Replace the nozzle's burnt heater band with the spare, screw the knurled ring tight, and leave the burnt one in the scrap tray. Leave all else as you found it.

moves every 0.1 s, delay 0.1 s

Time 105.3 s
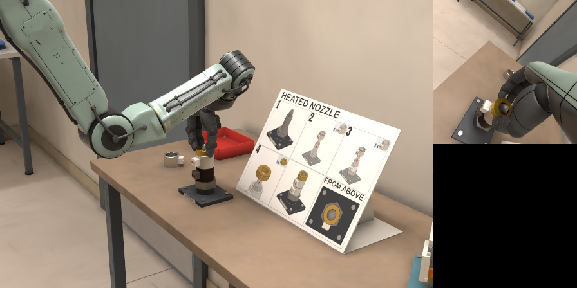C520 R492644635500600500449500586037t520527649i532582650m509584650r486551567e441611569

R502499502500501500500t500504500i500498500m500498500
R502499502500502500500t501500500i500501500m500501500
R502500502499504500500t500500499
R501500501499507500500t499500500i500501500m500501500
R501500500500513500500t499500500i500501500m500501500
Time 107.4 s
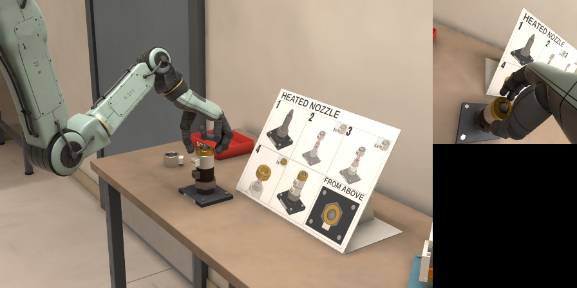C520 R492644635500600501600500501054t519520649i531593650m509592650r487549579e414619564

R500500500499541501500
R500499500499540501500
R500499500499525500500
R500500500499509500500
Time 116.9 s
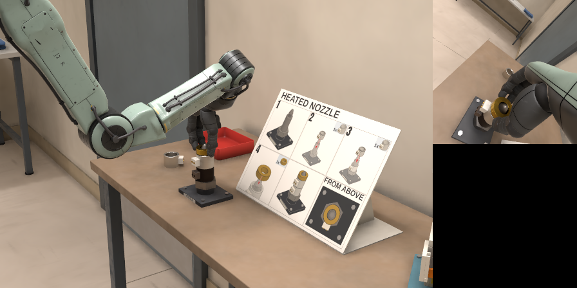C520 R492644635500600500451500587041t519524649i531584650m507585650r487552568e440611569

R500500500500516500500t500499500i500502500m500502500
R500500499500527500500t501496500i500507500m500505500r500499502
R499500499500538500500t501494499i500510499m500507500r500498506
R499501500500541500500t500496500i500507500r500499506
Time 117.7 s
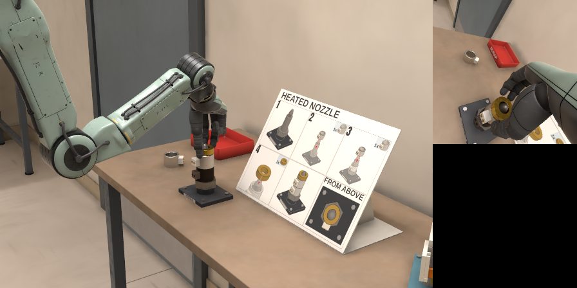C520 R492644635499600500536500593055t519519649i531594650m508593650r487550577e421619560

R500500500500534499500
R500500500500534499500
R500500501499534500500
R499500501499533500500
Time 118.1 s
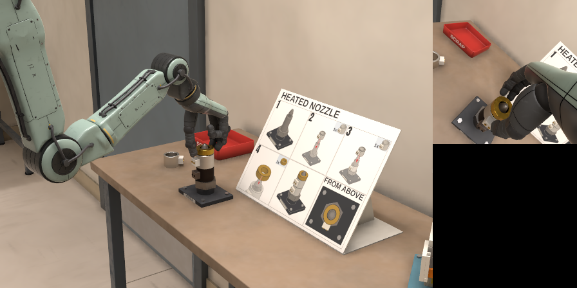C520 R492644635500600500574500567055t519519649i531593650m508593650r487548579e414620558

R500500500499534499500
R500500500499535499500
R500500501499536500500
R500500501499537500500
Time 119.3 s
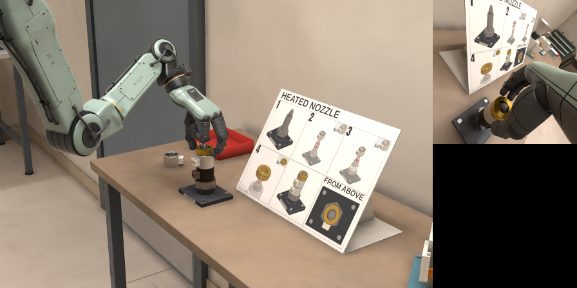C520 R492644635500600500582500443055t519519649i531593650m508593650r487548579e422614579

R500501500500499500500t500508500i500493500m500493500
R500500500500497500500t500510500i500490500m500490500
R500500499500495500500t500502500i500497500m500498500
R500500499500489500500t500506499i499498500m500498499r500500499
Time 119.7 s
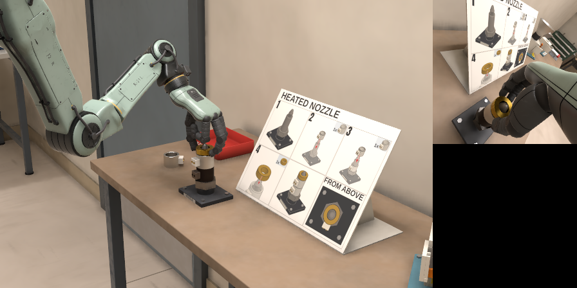C520 R492644635500600500583500445042t519526649i531587650m508587650r487548579e421614579

R499500500500481500500t501517495i499494498m499493497r500500497
R499500500500470500500t502527492i498488497m499488496r500500496
R500499500500462500500t502526492i499487497m499488496r500500496
R500499500500460500500t501527493i499485497m500486496r500500497
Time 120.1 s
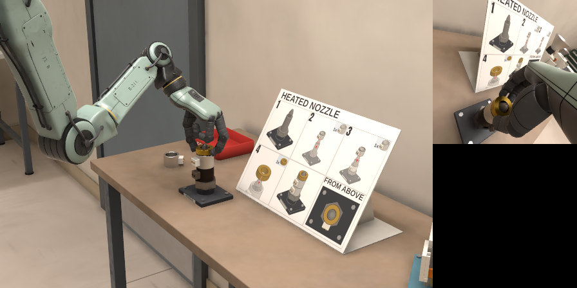C520 R492644635500600500596500472038t520529648i531586650m508586649r487548577e418617572

R500499500501462500500r500500497
R500499500501464500500i498485497r500501497
R500499500501465500500r500501497
R500499500501466500500t502527492r500501497
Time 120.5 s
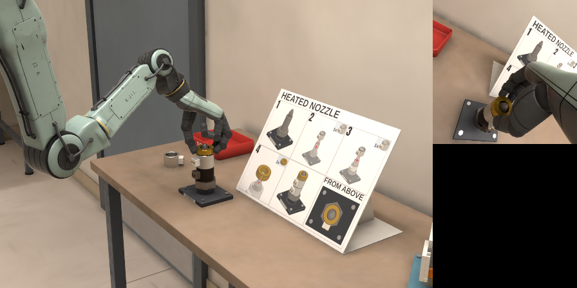C520 R492644635500600499595500530038t520529648i531586650m508586649r487549572e414619561

R500499500501467500500
R500499500501467500500r500501497
R500499500500467500500
R500499500500467500500
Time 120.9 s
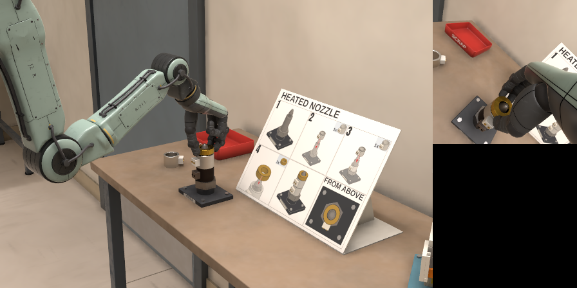C520 R492644635500600500573500569038t519529648i531586650m508586649r487550570e415620558

R499499501500466501500r500501499
R499499501500464501500
R500499500500462501500
R499499500500460500500
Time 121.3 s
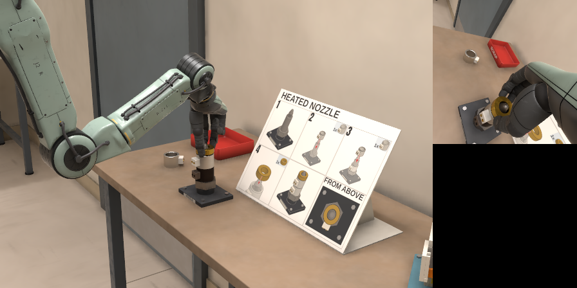C520 R492644635500600500521500598038t519528648i531585650m508585649r487551567e423618561

R499499500500458500500
R499499500500457501500
R499499500500470501500
hold
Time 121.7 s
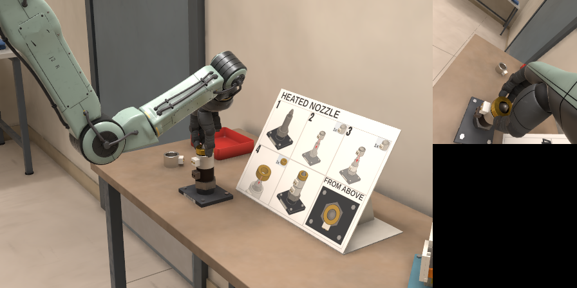C520 R492644635500600500459500591038t519528648i531585650m508585649r487551567e438612568

hold
R499499500t502524494i499488498m500489497
Rt501510498i500495499m500495499
R499499500500503500500t501500500i500501500m500499500
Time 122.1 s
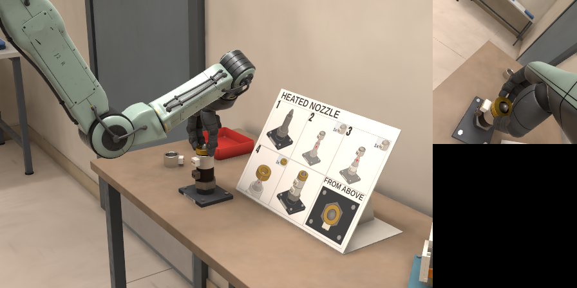C520 R492644635500600500449500586038t519528648i531585650m508585649r487551567e441611569

R499499500500506500500t501500500m500501500
R499499500500512500500t501500500i500501500
R499500500500519500500t501500500i500501500m500501500
R500500500499531500500t501499500i500503500m500502500
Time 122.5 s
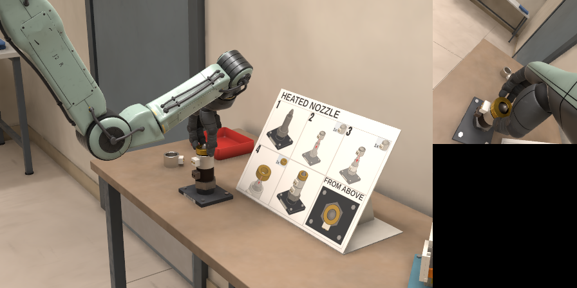C520 R492643635500600500458500591042t518525649i531586650m508587650r487551567e439612568

R500500500499540500500t501494500i500506500m500506500r500499502
R499500500500542499500t502493500r500499506
R499500500500541499500t501495500r500499508
R500500500500538499500t500499500r500499507
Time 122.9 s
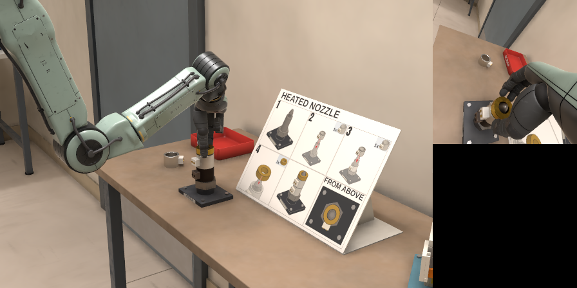C520 R492644635499600499503501600050t519521649i531591650m508591650r487551568e426617562

R501500500501536499500r500499506
R500500500500535499500t500501500r500499504
R500500500500535499500
R500500500500534499500
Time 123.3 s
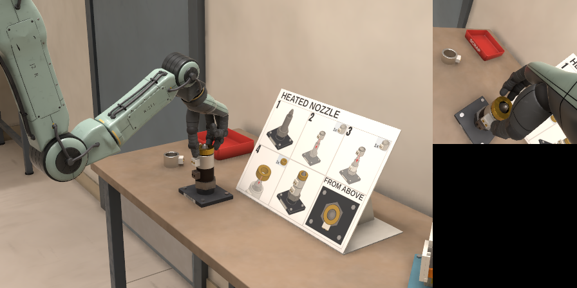C520 R492644635499600500562501579055t520519649i531593650m508593650r487549578e416619558

R500500500500533499500r500500501
R500500500499534499500
R500500500499535499500
R500499501499535499500
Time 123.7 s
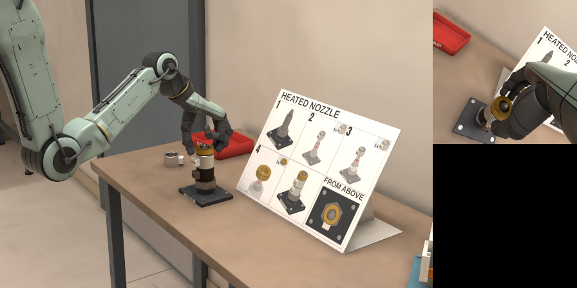C520 R492644635499600500593501537054t520519649i531593650m508593650r487549580e413620560

R500499501499537500500
R501500501499539500500
R501500500499541500500
R500499500499542500500
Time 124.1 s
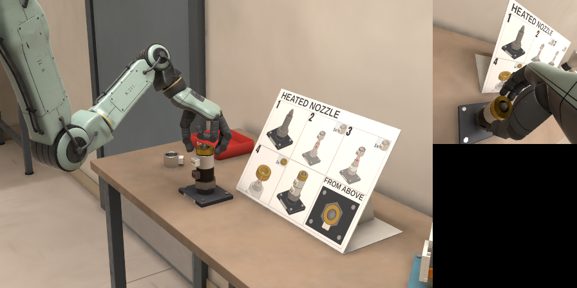C520 R492644635500600501598501481054t520519649i531593650m508593650r487549580e417617569

R500499500499528500500
R500499500499511500500
hold
R500499500
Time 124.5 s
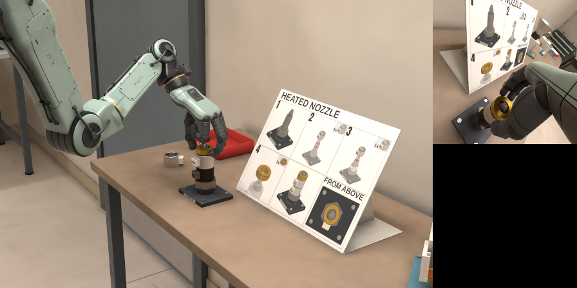C520 R492644635500600500582500443054t520519649i531593650m508593650r487549580e422614579

Rt500501500i500499500m500499500
R501500500500499500500t500505500i500495500m500495500
Rt500508500i500492500m500492500
R500500500500498500500t500510500i500490500m500490500
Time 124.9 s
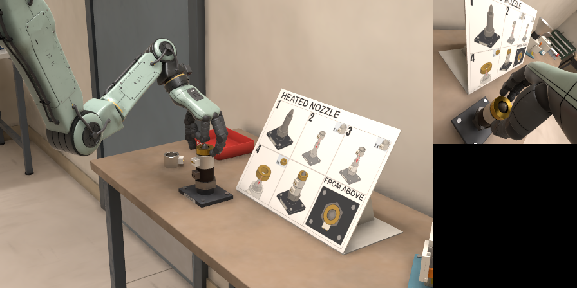C520 R492643635500600500582500443051t520521649i531591650m508591650r487549580e422614579

R499500500500495500500t500504500i500494500m500495500
R500500500500490500500t500502499i499498499m500499499
R500501500500483500500t500513497i499493498m500494498r500500498
R500500500500473500500t501524494i498488497m500490496r500500496
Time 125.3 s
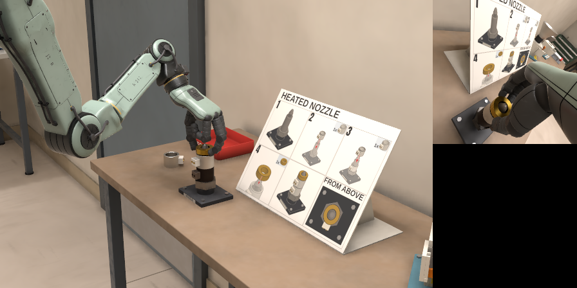C520 R492643635500600500587500450041t520525649i531585650m508584650r487549580e421615577

R500500500500463500500t502529492i499485496m500487495
R500500500501460500500r500500496
R500499500501462500500t503529492i498485496m500487496r500500497
R500499500501463500500r500500497
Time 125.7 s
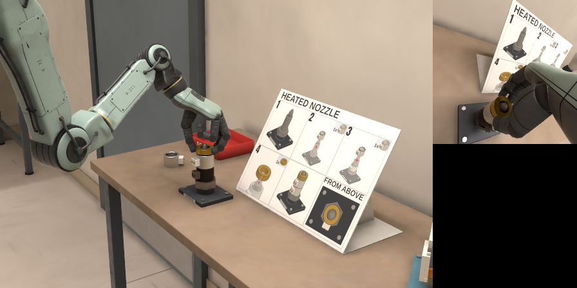C520 R492644635499600499600501499037t519527648i531584650m508583649r487549575e416618566

R499499500501465500500r500501497
R499499500501466500500
R499500500501467500500r500501497
R499500501501467500500
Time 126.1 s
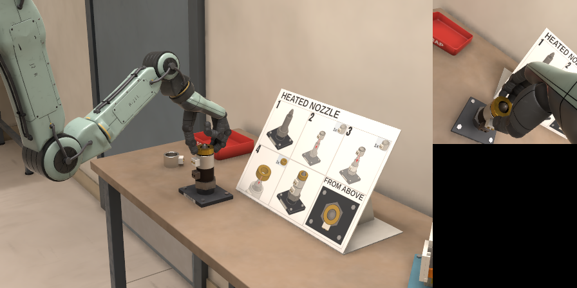C520 R492644635500600499586501552037t520527648i530584650m508583649r487550571e413620559

R499499501500467500500t502528492r500501497
R499499501500467500500
R499500501501466500500
R499499500501464501500
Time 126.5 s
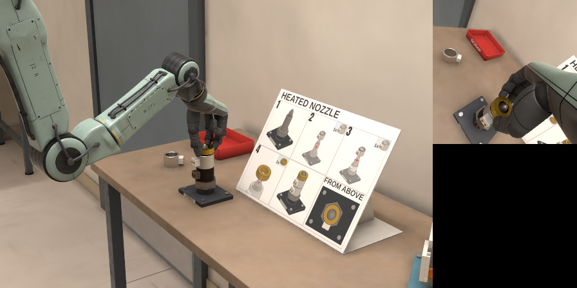C520 R492644635500600499550500587037t519527648i530584650m508583649r487551568e418619559

R499499500500462501500
R499499501500461500500
R499499501500459500500
R499499500500456501500
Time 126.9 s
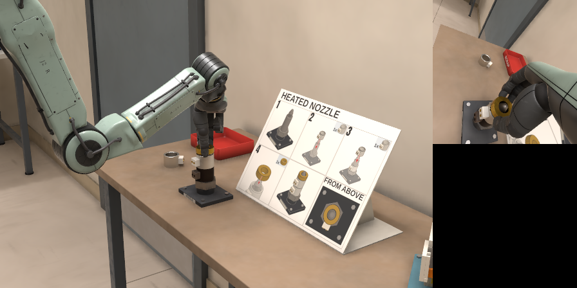C520 R492644635501600500494500600037t519527648i530584650m508583649r487551568e430616563

R499499500500466501500
R499499500500485501500
R498499500
hold
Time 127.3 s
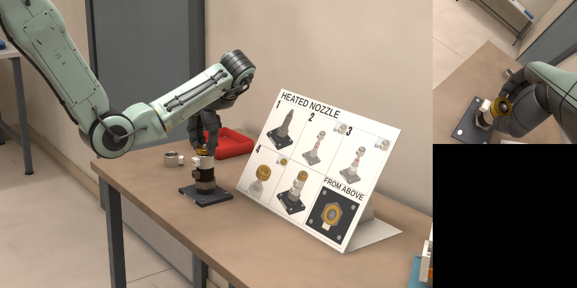C520 R492644635500600500449500586037t519527648i530584650m508583649r487551568e441611569

Rt503527493i499486497r500501499
Rt502513497i500493498m500494498r500501500
R498499500499502500500t501500500i499500500m500499500r500499500
R498499500499503500500t500499500i499501500m500501500r500499501
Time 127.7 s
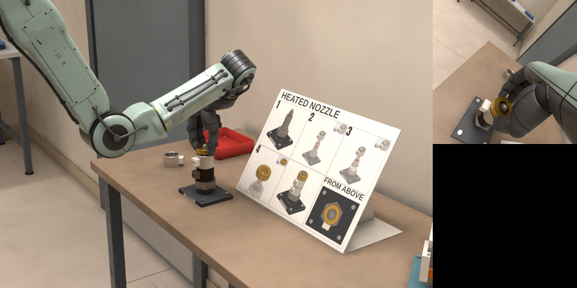C520 R492643635500600500449499586037t519527648i531584650m508583649r487552567e441610570

R499500500500504500500
R500500499500509500500t501501500i500501500m500501500
R500500499500517500500t501500500i500502500m500502500
R499500500500527500500t502496500i500506500m500506500r500500501
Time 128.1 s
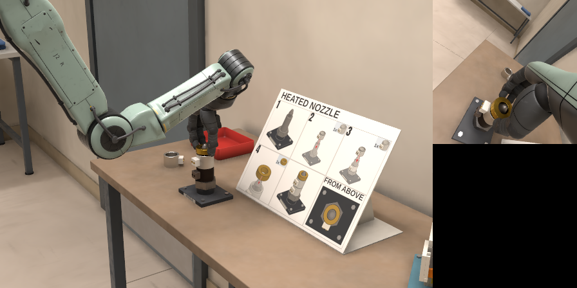C520 R492643635500600500455500589042t518524649i530585650m508585650r487551568e440611569

R499500500500537499500t502494500i500507500m500508500r500498506
R499500500500541499500t501496500m500506500r500498507
R500500500500541499500t500499500r500498507
R500500500500539499500r500500505
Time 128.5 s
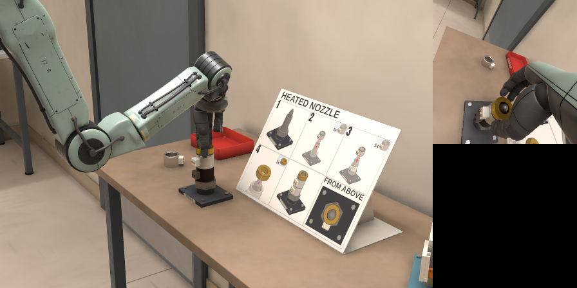C520 R492643635499600500505500600054t520519649i530592650m508593650r487549573e427617562

R500500500500537499500i501500500r500500504
R500500500500535499500
R500500500500534499500
R500500500500534499500
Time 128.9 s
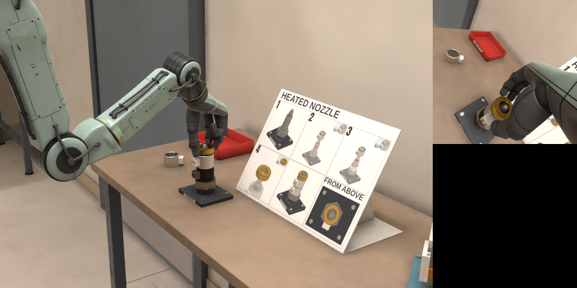C520 R492643635499600500558501581054t520519649i531592650m508593650r487548579e417619558

R500500500500533499500
R500500501500533499500
R500500501499534500500
R501500500499535500500
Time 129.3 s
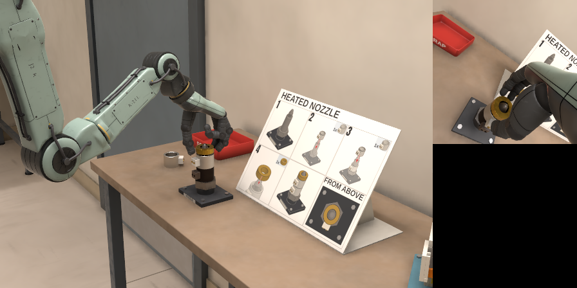C520 R492643635500600501591500542054t520519649i531592650m508593650r487548579e413620559

R501500500499536500500
R500500501499538500500
R500499501499540500500
R500500501499542500500
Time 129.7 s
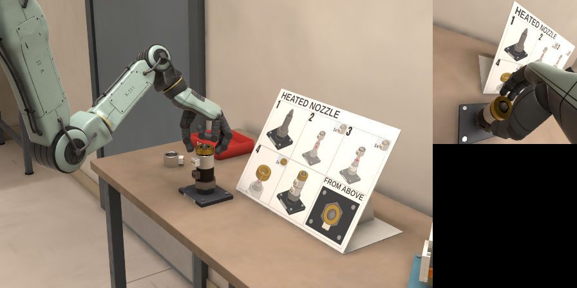C520 R492643635499600501599501487054t520519649i531592650m508593650r487548579e416618568

R500500501499535500500
R500499500499518500500
hold
hold
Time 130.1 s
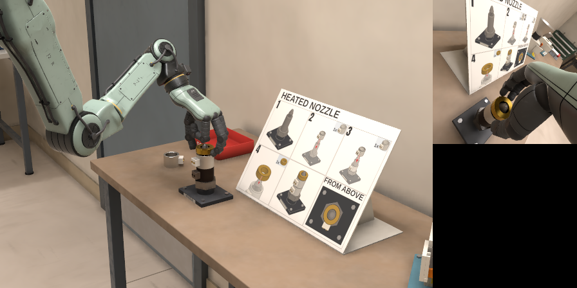C520 R492643635500600501582500443054t520519649i531592650m508593650r487548579e421614579

hold
Rt500503500i500497500m501497500
R501500501499499500500t500507500i500494500m501493500
R500500500500497500500t500510500i500491500m500491500
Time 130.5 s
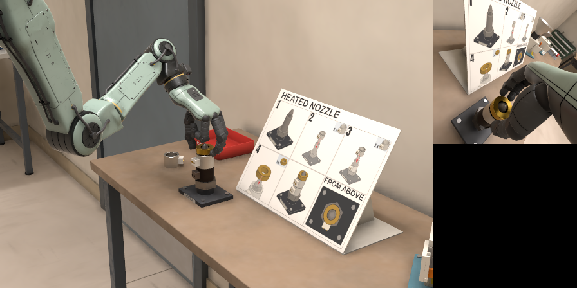C520 R492643635500600500582500443054t520519649i531592650m508593650r487548579e422614579

R500500500500494500500t500510500i500495500m500495500
R500500499500489500500t500499500i499500500m499500500
R500500499500481500500t500508498i499496499m500496498r500500499
R500500500500471500500t500520495i499490498m500490497r500500497
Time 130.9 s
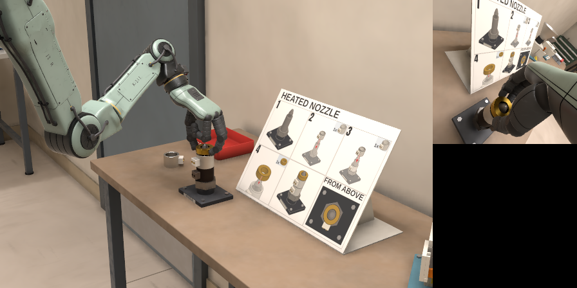C520 R492643635500600500587500451041t520526649i531586650m508586650r487548579e420615577

R500500499500462500500t501529492i499486497m500486496r500500496
R500500499501460500500t501527492
R500500499501462500500t501529492i498486497m499486496r500500497
R500499499501463500500r500500497
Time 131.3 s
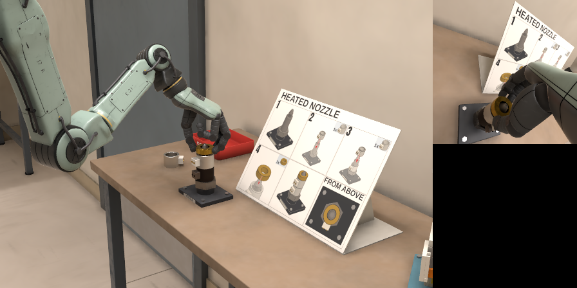C520 R492643635500600499600500502037t520528648i531584650m508584649r487548576e415618566

R500500499501465500500r500500497
R500500499501466500500r500501497
R500500499501466500500
R500500500501467500500r500501497
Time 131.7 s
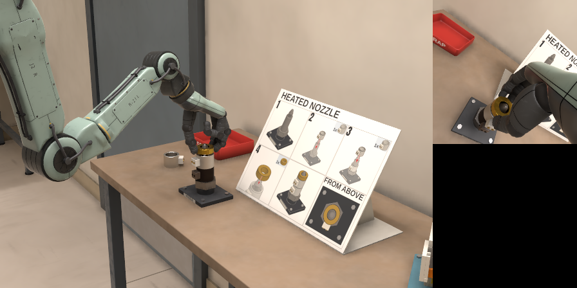C520 R492643635500600500585500553037t520528649i531584650m507584650r487549572e413620559

R500500500500467500500
R500500500500466500500
R501500500500465501500r500501498
R501500500500464501500
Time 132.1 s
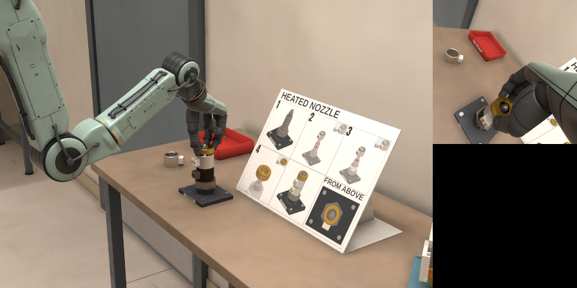C520 R492643635501600500547500588037t520528649i531583650m507584650r487550569e418619559

R500500500500462501500
R500500500500460501500
R500500501500458501500
R500500501500457501500
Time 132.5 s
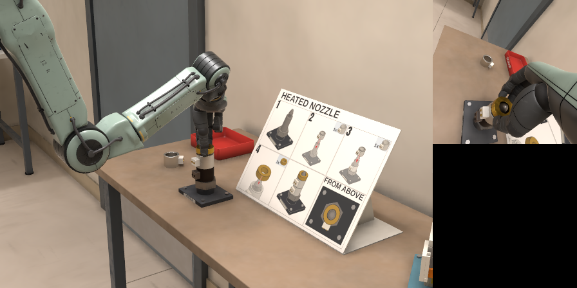C520 R492643635501600500491500600037t520528649i531583650m507584650r487551567e430616564

R500499501500470501500
hold
R499499501500498500500
Rt500528492i499487497r500501500
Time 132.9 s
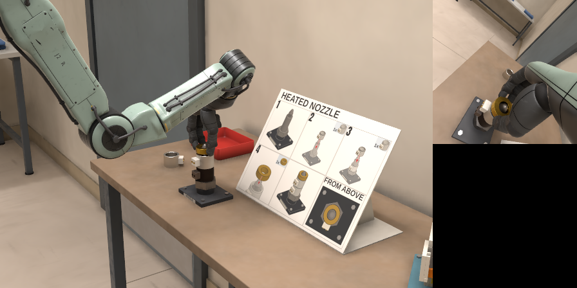C520 R492643635500600500450500586037t520528649i531583650m507584650r487551567e441611569

hold
Rt500524493i499489497m500489496
R500500501499501500500t500510498i499496499m500495499
Rt501500500i499500500m499500500r500499500
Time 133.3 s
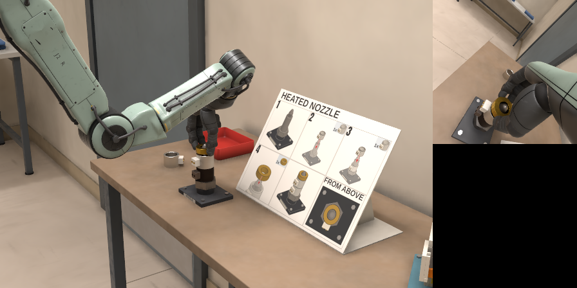C520 R492643635500600501449499586037t519528649i531583650m507584650r487552567e441611569

R500500501500503500500t501500500i500501500m500501500
R500500501500505500500t501500500i500501500m500501500
R500500500500510500500i500502500m500501500
R500500500500517500500t500499500i500503500m500502500
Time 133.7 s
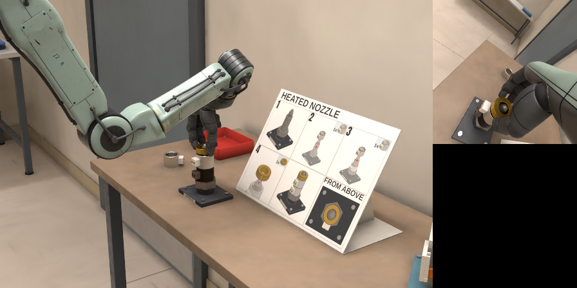C520 R492643635500600500452500588041t520525649i531584650m507585650r487551567e440611569

R499500500500528500500t500495500i500506500m500506500r500499502
R499500500500538500500t500493500i499508500m501507500r500499506
R499500499500542500500t500496500i500506500m501505500r500497507
R500500499500541500500i500502500r500499507
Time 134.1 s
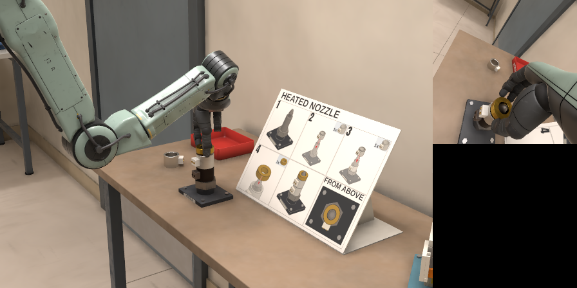C520 R492643635500600500492500600051t520521649i531591650m507591650r487550570e431615564

R500500500500538499500r500500506
R500500501500536499500i500499500
R499501501500535499500r500500503
R499501500500534499500
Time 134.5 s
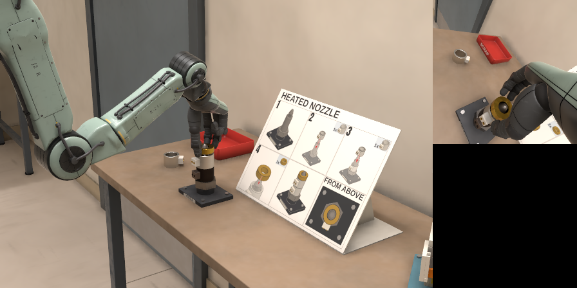C520 R492643635499600500549500587055t520519649i531593650m508593650r487549578e418619559

R500500499500533499500
R500500500499533500500
R500500501499534500500
R500500501499534499500
